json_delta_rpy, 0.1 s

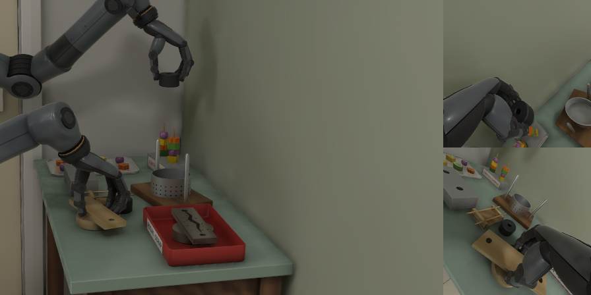R 530 -142 839, -1 1 -100, 92 40 -1, 47, tips 17 14 124, 26 78 125, 6 78 125, -15 76 121. L 713 151 1078, 0 0 -100, -100 2 0, 42, tips 17 -16 124, 26 -75 125, 6 -73 124, -14 -67 121. Camera 475 -1632 1344, 20 95 -24, 98 -19 5

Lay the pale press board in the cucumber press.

{"right": {"grip": 0.31, "thumb": {"thumb_x": 0.6, "thumb_y": 6.2, "thumb_z": -1.0}, "index": {"index_x": -0.5, "index_y": -3.6, "index_z": -0.1}, "middle": {"middle_x": 0.0, "middle_y": -2.3, "middle_z": -0.4}}, "left": {"grip": 0.28}}
